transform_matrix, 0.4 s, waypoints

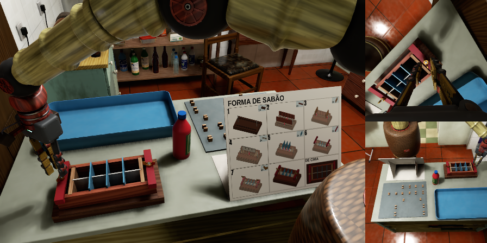R 576 587 136, 1 0 -100, 80 60 1, 25. Base. Camera -14 502 678, 71 -35 -61, -44 -90 1
matrix: -0.596 0.803 0.012 0.576 0.803 0.596 -0.001 0.587 -0.008 0.009 -1.000 0.136; gripper: 0.025
base: 0.000 0.000 0.000

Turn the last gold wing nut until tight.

matrix: -0.594 0.805 0.011 0.575 0.805 0.594 -0.002 0.586 -0.008 0.008 -1.000 0.210; gripper: 0.060
